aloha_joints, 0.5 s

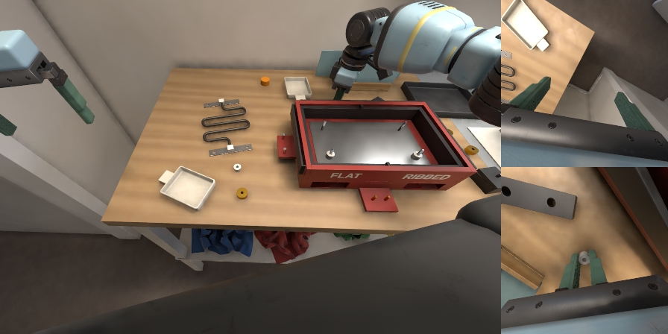R joints 121 40 -104 53 99 -81 -33, 649 -407 14, 1 0 -100, -71 70 -1, 17. L joints 141 45 -97 97 106 -97 51, 519 250 192, 0 1 -100, 0 100 1, 110. Torso joints 380. Base. Head -14 55. Camera 194 -17 421, 56 -13 -82, -23 -97 0
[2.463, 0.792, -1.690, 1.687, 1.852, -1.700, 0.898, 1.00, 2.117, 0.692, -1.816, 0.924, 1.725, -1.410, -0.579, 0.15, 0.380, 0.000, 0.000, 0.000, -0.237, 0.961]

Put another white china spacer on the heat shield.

[2.462, 0.792, -1.691, 1.687, 1.852, -1.699, 0.898, 1.00, 2.273, 0.763, -1.827, 1.067, 1.748, -1.531, -0.512, 0.00, 0.381, 0.000, 0.000, 0.000, -0.237, 0.961]
